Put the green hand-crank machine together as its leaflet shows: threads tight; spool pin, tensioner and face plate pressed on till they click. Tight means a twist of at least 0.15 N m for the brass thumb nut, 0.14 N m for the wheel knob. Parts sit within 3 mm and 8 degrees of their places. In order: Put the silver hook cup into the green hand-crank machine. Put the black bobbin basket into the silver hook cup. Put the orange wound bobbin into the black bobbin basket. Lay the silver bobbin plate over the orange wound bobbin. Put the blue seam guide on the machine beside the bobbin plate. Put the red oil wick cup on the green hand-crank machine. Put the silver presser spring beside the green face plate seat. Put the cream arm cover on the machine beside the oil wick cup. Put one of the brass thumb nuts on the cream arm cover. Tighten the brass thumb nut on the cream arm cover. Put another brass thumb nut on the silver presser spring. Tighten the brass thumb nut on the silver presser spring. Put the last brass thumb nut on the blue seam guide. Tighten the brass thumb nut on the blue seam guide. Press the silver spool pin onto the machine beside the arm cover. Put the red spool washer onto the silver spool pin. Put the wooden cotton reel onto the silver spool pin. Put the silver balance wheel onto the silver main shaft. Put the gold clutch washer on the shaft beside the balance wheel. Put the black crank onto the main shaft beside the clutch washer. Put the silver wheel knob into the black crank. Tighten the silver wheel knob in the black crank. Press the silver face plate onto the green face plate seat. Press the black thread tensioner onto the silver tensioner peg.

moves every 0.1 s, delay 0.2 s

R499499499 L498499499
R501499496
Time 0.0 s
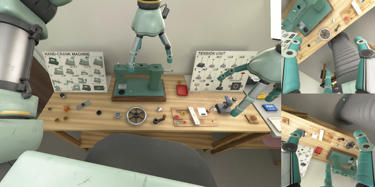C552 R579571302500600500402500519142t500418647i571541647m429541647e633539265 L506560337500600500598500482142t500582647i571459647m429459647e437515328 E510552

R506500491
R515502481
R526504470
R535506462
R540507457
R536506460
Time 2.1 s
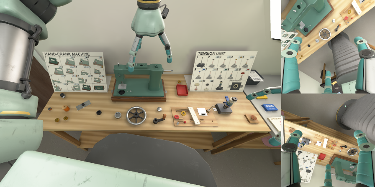C552 R597575283500600500402500519142t500418647i571541647m429541647e642543237 L505560337500600500598500482142t500582647i571459647m429459647e437515328 E510552

hold
B502503503
B508513514
B516527528
B522538539
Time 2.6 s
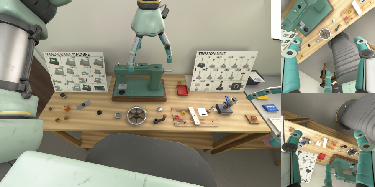C552 R597575283500600500402500519142t500418647i571541647m429541647e642543237 L505560338500600500598500482142t500582647i571459647m429459647e437515329 E510552

B524542543
B522539539
B516527528
B507512512
hold
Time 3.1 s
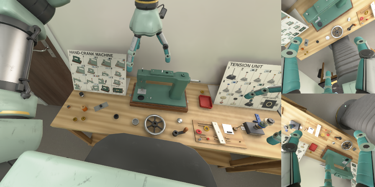C553 R597574283501600499402501518142t500418647i571541647m429541647e646542233 L505561337501600499598499482142t500582647i571459647m429459647e440515324 E510552

L515495487
hold
hold
hold
hold
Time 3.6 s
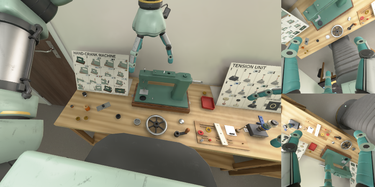C552 R597575283499600501402499519142t500418647i571541647m429541647e640543239 L505559338499600501598501481142t500582647i571459647m429459647e435515330 E510552

hold
hold
hold
hold
hold
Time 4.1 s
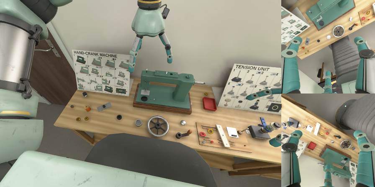C552 R597574282500600500402500519142t500418647i571541647m429541647e643543236 L506560337500600500598500482142t500582647i571459647m429459647e438515327 E510552

hold
R496498501 L496500501t500499500i499501500m501501500
L497503498500503500500t500491500i492505500m508505500
L499508495500506500500t500488500i490506500m510506500
L499517492501513500500t500489500i490505500m510505500
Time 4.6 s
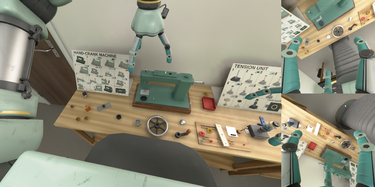C552 R597574283500600500402500519142t500418647i571541647m429541647e642543237 L505560338500600500598500482142t500581647i570460647m430460647e437515328 E510552

R500499498 L498527492501518500500t500492500i491505500m509505500
L496534492501523500500t500494500i490505500m510505500
L495538492501525500500t500495500i491506500m509506500
L494540491501526501500t500495500i491506500m509506500
L495541490501526501500t500493500i490506500m510506500
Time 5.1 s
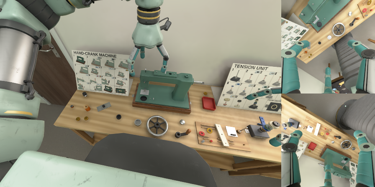C552 R597574283500600500402500519142t500418647i571541647m429541647e642543237 L505569336500600501593501462109t500565647i553469647m447469647e436519330 E510552

L495541489501527501500t500492500i490505500m510505500
L496541489500527501500t500492500i490505500m510505500
L496540489500527501500t500492500i490506500m510506500
L496541490500527501500t500492500i490506500m510506500
L495541491501527500500t500491500i489506500m511506500
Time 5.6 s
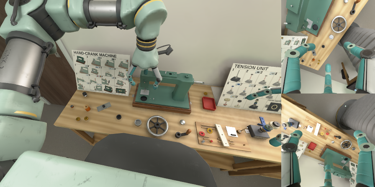C552 R597574283500600500402500519142t500418647i571541647m429541647e642543237 L504585332499600502573502432080t500554647i539477647m461477647e434527332 E510552

L495541490501527500500t500489500i489506500m511506500
L495540490501527501500t500488500i489506500m511507500
L495540490500527501500t500487500i489507500m511507500e501525504
L496540490500526501500t500487499i495503499m505503499
L496541490500527501500t500487499i495503499m505503499
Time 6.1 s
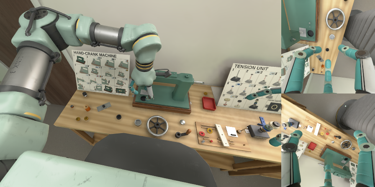C552 R597574283500600500402500519142t500418647i571541647m429541647e642543237 L502601329498600504544504410044t500537647i523486647m477487647e434536334 E510552

L495541490501526501500t500493499i498501499m502501499
L495541490501527501500t500494497i487507495m513507495
L495541490501527502500t500498500i499501500m501501500
L496541490500527502500t500498501
L496540490500527502500
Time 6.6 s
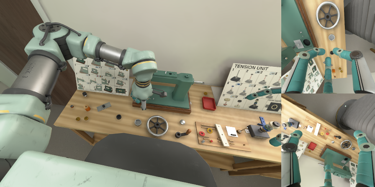C552 R597574283500600500402500519142t500418647i571541647m429541647e642543237 L501618326498600505509505401018t500522645i513493644m488493644e434544335 E510552

L496540490500527502500t500498501i501500501m500499501
L496540490501527501500t500489495i485508492m515508492
L496541490501527501500t500498500i500499500m499499500
L495541490501526502500
L495541490500526502500
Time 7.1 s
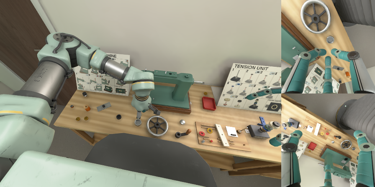C552 R597574283500600500402500519142t500418647i571541647m429541647e642543237 L500634322497600506473505404008t500515644i509495643m491495643e437552336 E510552

L496540491500525502500i504498502
L496538492500523502500e507523499
L497534493500518501500
L497529494500513501500
L498520497
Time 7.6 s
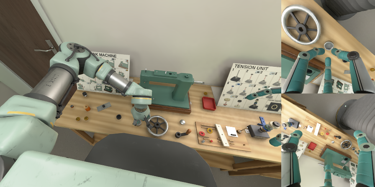C552 R597574283500600500402500519142t500418647i571541647m429541647e642543237 L499650319497600507442504418022t500519646i516490647m483490646e441560336 E510552

L499512498
L499505499
hold
hold
hold
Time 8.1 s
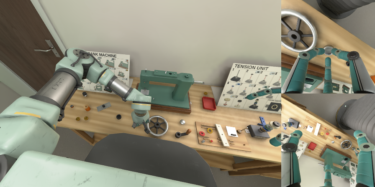C552 R597574283500600500402500519142t500418647i571541647m429541647e642543237 L498657318496600508436503424022t500519646i516490647m483490646e442565335 E510552

hold
hold
hold
L499499499
hold
L498498498
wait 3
L499499499
L499501499
L499504498
L498506498
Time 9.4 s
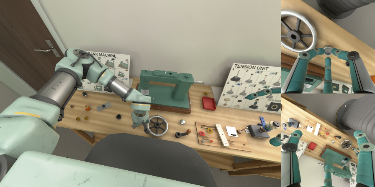C552 R597574283500600500402500519142t500418647i571541647m429541647e642543237 L498657318496600508436504424022t500519646i516490647m483490646e442565335 E510552

L498507498
L498507499501500499500
L499507499
L499507499
L499507499
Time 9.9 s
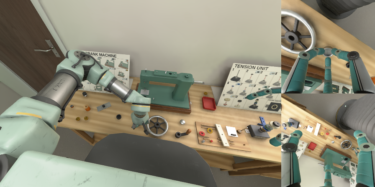C552 R597574283500600500402500519142t500418647i571541647m429541647e642543237 L498659318496600508436504424022t500519646i516490647m483490646e442567335 E510552

L498507498
L498507498
L498506498
L498506498
L498506499
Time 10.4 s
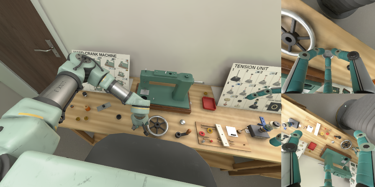C552 R597574283500600500402500519142t500418647i571541647m429541647e642543237 L498662318497600508436504424022t500519646i516490647m483490646e442569334 E510552

L499507499
L499507499
L499507499
L499507499
L499507499
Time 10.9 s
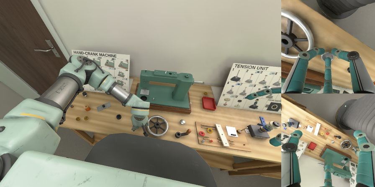C552 R597574283500600500402500519142t500418647i571541647m429541647e642543237 L497665317497600508436504424022t500519646i516490647m483490646e442571334 E510552

L499507499
L499507499
L499506499
L499506499
hold
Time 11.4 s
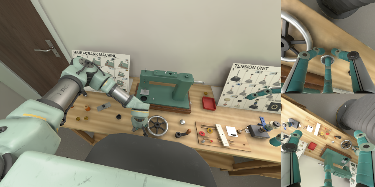C552 R597574283500600500402500519142t500418647i571541647m429541647e642543237 L497669317497600508436504424022t500519646i516490647m483490646e443574333 E510552

L499499499m500500501
hold
hold
hold
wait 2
Lm500499501
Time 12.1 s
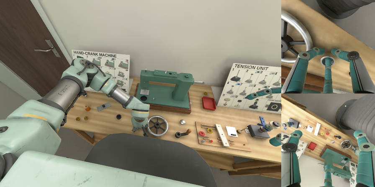C552 R597574283500600500402500519142t500418647i571541647m429541647e642543237 L498669318497600509436505424021t500519646i516490647m484491647e443574333 E510552

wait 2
L499499499
Lt500496500i496502500m504502500
Li496503500m505503500
Lt500495500i495503500m505503500
Lt500495501i495503500m505503500
Lt500496500i495503499m506503499
Lt500495500i495503500m501500499
Lt500494500i495503500
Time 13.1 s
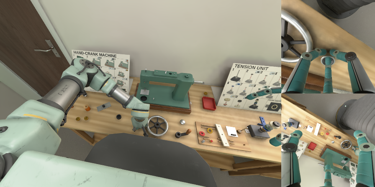C552 R597574283500600500402500519142t500418647i571541647m429541647e642543237 L498669318497600509436505424011t500513647i511493647m487493647e443574333 E510552

Lt500497499i496502498m505503498
Lt500494496i491504494m513507494
Lt500490493i486507489m519511489
Lt500488492i484507488m519511487
Li485506490m517510489
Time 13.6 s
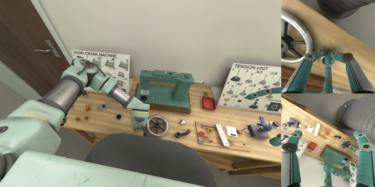C552 R597574283500600500402500519142t500418647i571541647m429541647e642543237 L498669318497600508436505424002t500508646i507497646m490495646e443574333 E510552

hold
Li485505491
Lt500489494
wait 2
L499498499
L499495499
L499489500i484504491m517511489
L500482503500499500500
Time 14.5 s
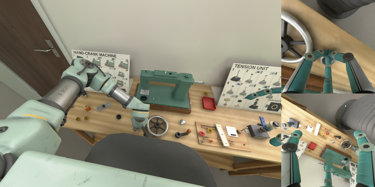C552 R597574283500600500402500519142t500418647i571541647m429541647e642543237 L498669317497600508436505424001t500508646i507498645m491495646e443574333 E510552

L503472511501496500500
L507465521501492500500
L513461533501487501500
L517460545501484501500
L521464553502481501500i484503491
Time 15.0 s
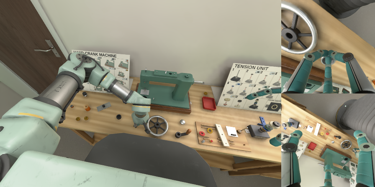C552 R597574283500600500402500519142t500418647i571541647m429541647e642543237 L499661321497600509439505421001t500508645i506497645m491495646e443569334 E510552

L522470557502481501500
L520481556502482501500
L516491552502485501500
L511499541
L507504529502494500500
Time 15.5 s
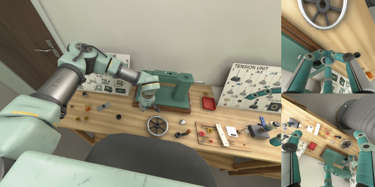C552 R597574283500600500402500519142t500418647i571541647m429541647e642543237 L507650342493599509460506408001t500508645i506497645m490495646e447560336 E510552

L503504517t499489494i484502491
L501502508501499500500
hold
L499499500
hold
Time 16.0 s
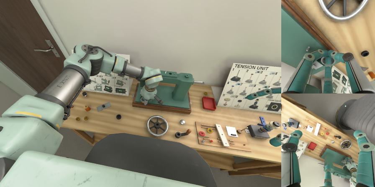C552 R597574283500600500402500519142t500418647i571541647m429541647e642543237 L510651352491599510467507406001t500507645i506497645m490495646e452561335 E510552

hold
hold
Lt499490494i484502491m518512487
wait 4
L498498499
Lt499491495i485501492
hold
hold
L499499503500500499500
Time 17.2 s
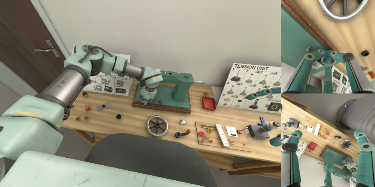C552 R597574283500600500402500519142t500418647i571541647m429541647e642543237 L510651352491599510467507406001t500507645i506497645m490495646e452561335 E510552

L499500508499500498500
L499501514498500497500
L498502517498500497500
L499503515498500497500
L499505511t499491495m519511487
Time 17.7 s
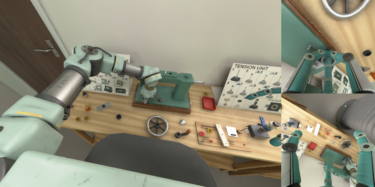C552 R597574283500600500402500519142t500418647i571541647m429541647e642543237 L510652355493599509467506406001t500507645i506497645m490495646e452562335 E510552

L499505506t499491495i485500492
L499505502t499491495
L499503500t499491495
L498502500t499491495m519512487
L498501500t499491495
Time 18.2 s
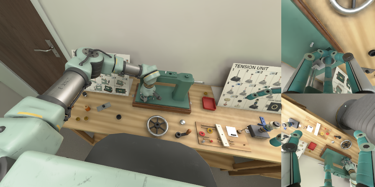C552 R597574283500600500402500519142t500418647i571541647m429541647e642543237 L510654358495600507467505406001t500507645i506496645m490495646e452564335 E510552

L498501500t499491495
L498502499t498492495
L498502499t498492495e501508499
Lt498492495
L499500499t498491495m520511486
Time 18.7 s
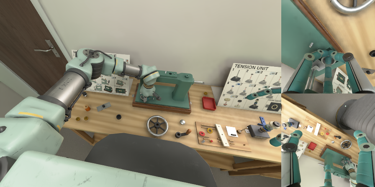C552 R597574283500600500402500519142t500418647i571541647m429541647e642543237 L510655359495600507467505406001t500508645i506496645m490495646e452565335 E510552

Lt498491495i486500493
Lt498492496
Lt498492496
Lt498492496
Lt498492496
Lt498492496
L499500499t499494497i491502495m516509490
Lt500498499i496500498m506503497
Lt500501500i501500500m499500500
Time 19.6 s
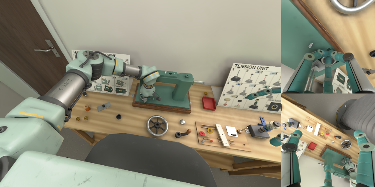C552 R597574283500600500402500519142t500418647i571541647m429541647e642543237 L510656359495600507467505406001t500508645i506496645m490495646e452567335 E510552

Lt500502500i502499500m498499500
Lt500504500i503498500m498499499
Lt500505500i504497500m497499499
Lt500505501i505497501
Lt500505502i505497502
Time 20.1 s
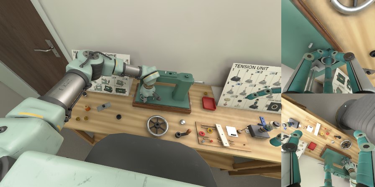C552 R597574283500600500402500519142t500418647i571541647m429541647e642542237 L510656359495600507467505406004t500509645i506496644m488494646e452567335 E510552

Li506496503m499499501
L499496497t500506503i507495503m500500501
L499493495t500512503i513492503m497498500
L498484491t500523503i523486503m489493500
L497478486t500525502i523487502m490494500
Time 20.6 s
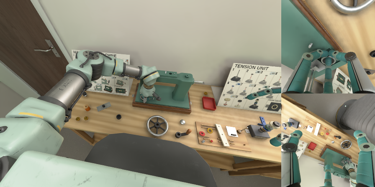C552 R597574283500600500402500519142t500418647i571541647m429541647e642542237 L510656359495600507467505406006t500510644i507496643m485493646e452567335 E510552

L496475485t500513501i511494501m494495500
L496475486t500499500i500501500
L497483490t500494500i495503500
L498489494i496503500
hold
